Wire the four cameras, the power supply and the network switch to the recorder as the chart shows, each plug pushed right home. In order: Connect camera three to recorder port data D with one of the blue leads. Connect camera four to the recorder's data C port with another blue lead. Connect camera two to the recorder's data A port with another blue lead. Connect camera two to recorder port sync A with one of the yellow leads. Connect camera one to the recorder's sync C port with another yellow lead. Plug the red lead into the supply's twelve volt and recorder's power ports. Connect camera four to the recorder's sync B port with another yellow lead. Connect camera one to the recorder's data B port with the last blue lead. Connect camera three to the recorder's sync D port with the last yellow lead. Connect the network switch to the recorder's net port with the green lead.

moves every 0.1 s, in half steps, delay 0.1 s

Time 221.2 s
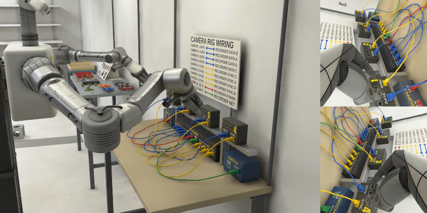C515 R539594558563577509485500599013t515530634i516572636m507547580r489543571e458575465 L479595722555576534447500585013t515470634i516428635m507453580r489457571e353557741

hold
hold
hold
hold
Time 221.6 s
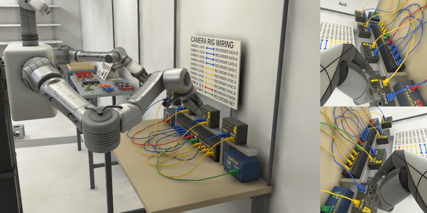C515 R539594558563577509485500599013t515530634i516572636m507547580r489543571e458575465 L479595722555576534447500585013t515470634i516428635m507453580r489457571e353557741

done
